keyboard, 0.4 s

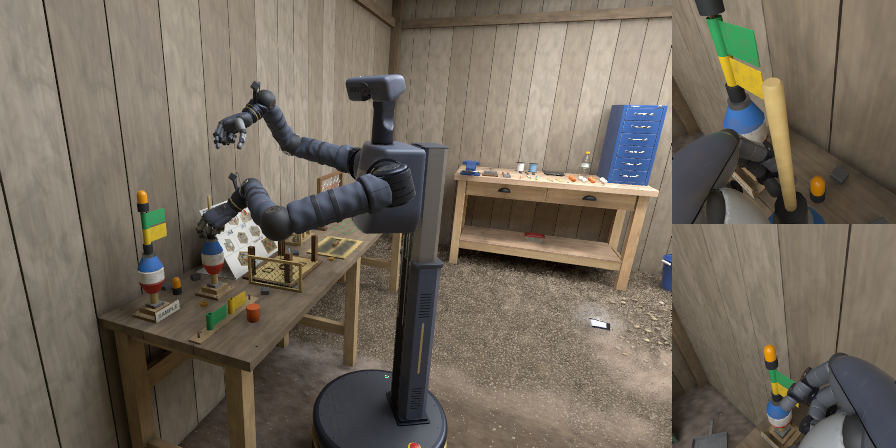R -341 133 1286, 4 76 -64, -100 0 -5, 33, tips 15 14 124, 15 79 125, 7 44 74, -10 40 66, -21 39 60. L -423 435 1309, -32 86 38, 77 0 64, 39, tips 15 -20 124, 24 -74 126, 6 -74 125, -10 -41 66, -21 -39 60. Base. Camera 1428, 1 29 96, 100 -2 0

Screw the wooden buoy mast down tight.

L> a1 s1 x6 thumb 0 -6 0 index 0 6 0 middle 0 4 0
